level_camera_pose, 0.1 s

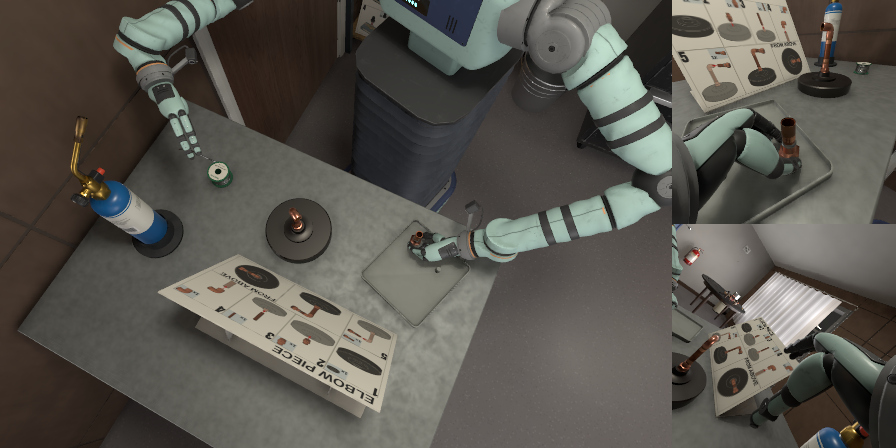R -282 709 411, 25 82 -51, 33 -57 -75, 81, tips 13 -10 103, 18 89 104, 3 90 105. L 184 959 286, -43 74 52, 77 0 64, 10, tips 13 -24 104, 13 -55 105, 5 -37 55. Base. Camera 979, -1 95 32, 100 1 0
R429677353525582449533443425081t500500500i500500500m500500500 L546740321457574552577500564010t500500500i500500500m500500500 B500500500

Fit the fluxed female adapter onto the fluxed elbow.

L545731321461575553579498561000t502483495i503518494m500500499
